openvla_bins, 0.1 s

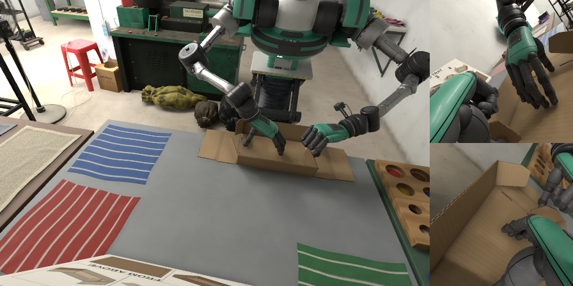R 169 10 838, -4 77 64, 99 13 -9, 96, tips 15 -12 123, 21 104 125, 4 106 126, -12 107 121, -28 104 102. L 278 23 761, -57 71 42, 78 31 54, 15, tips -3 -11 121, 20 -42 64, 5 -40 64, -9 -38 59, -21 -38 54. Base. Camera 1357, 5 -76 -65

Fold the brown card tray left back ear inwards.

128 128 128 128 128 128 255 128 128 128 128 128 128 128 128 128 128 128 128 128 128 128 137 131 126 128 128 128 39 128 128 128 128 128 128 128 128 128 128 128 128 128 128 128 128 128 128
